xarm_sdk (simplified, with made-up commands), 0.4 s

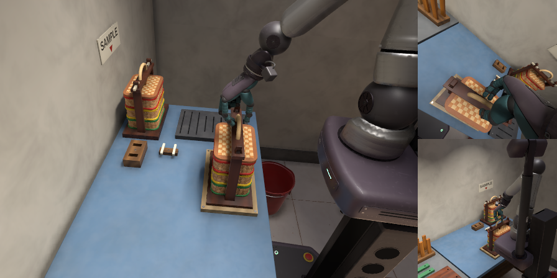R 364 -105 267, -26 -2 -96, 96 8 -26, 26, tips 14 26 125, 23 67 126, 5 67 125, -10 40 66, -21 39 60. Base. Camera 398 548 717, 6 -77 -63, -99 -13 6
arm.set_servo_cartesian([364.3, -105.0, 267.3, -164.7, -0.1, 94.6])
arm.set_gripper_position(230)
arm.move_thumb(14.4, 26.2, 124.7)
arm.move_index(22.9, 67.2, 125.7)
arm.move_middle(5.3, 67.2, 125.0)
arm.move_ring(-10.1, 40.1, 65.9)
arm.move_little(-21.1, 38.9, 59.8)
base.move(0.0, 0.0, 0.0)

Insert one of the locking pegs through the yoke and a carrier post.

arm.set_servo_cartesian([364.3, -104.9, 275.9, -164.7, -0.1, 94.6])
arm.set_gripper_position(232)
arm.move_thumb(14.6, 26.3, 124.7)
arm.move_index(24.0, 67.2, 125.7)
arm.move_middle(6.5, 67.0, 125.0)
arm.move_ring(-10.2, 40.2, 65.8)
arm.move_little(-20.8, 38.8, 59.8)
